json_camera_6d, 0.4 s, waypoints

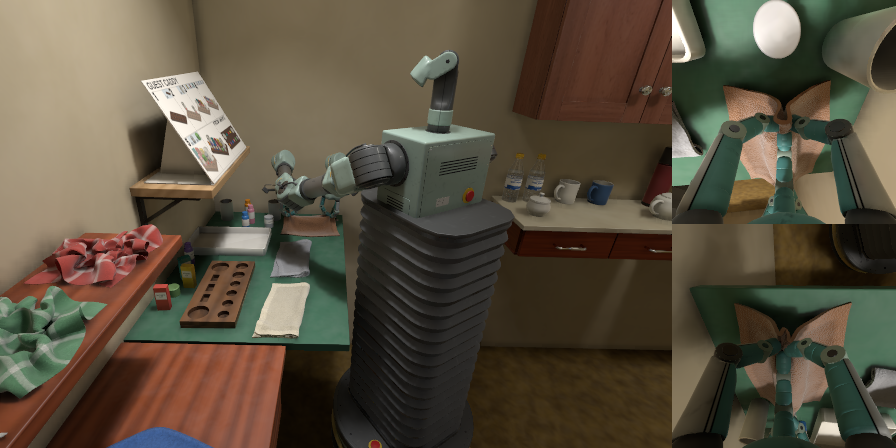R -23 -41 1607, -11 86 50, -50 39 -77, 4, tips 0 -12 144, 6 5 142, -8 4 143. L -201 -46 1599, 4 86 50, -51 -42 75, 5, tips 0 11 143, 8 -5 143, -10 -5 143. Base. Camera 1511, 4 -90 -43
{"right": {"position": [-0.023, -0.041, 1.607], "rotation": [0.858, 0.339, -0.386, -0.502, 0.390, -0.772], "gripper": 0.004, "thumb": [0.000, -0.012, 0.144], "index": [0.006, 0.005, 0.142], "middle": [-0.008, 0.004, 0.143]}, "left": {"position": [-0.201, -0.046, 1.599], "rotation": [-0.862, 0.286, -0.419, -0.506, -0.417, 0.755], "gripper": 0.005, "thumb": [0.000, 0.011, 0.143], "index": [0.008, -0.005, 0.143], "middle": [-0.010, -0.005, 0.143]}, "base": [0.000, 0.000, 0.000]}

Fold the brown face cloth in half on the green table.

{"right": {"position": [-0.022, -0.093, 1.586], "rotation": [0.854, 0.393, -0.341, -0.514, 0.537, -0.669], "gripper": 0.007, "thumb": [0.000, 0.005, 0.134], "index": [-0.013, -0.008, 0.127], "middle": [0.013, -0.008, 0.128]}, "left": {"position": [-0.198, -0.096, 1.576], "rotation": [-0.864, 0.342, -0.369, -0.502, -0.561, 0.658], "gripper": 0.006, "thumb": [0.000, -0.005, 0.134], "index": [-0.013, 0.008, 0.128], "middle": [0.011, 0.006, 0.128]}, "base": [0.000, 0.000, 0.000]}
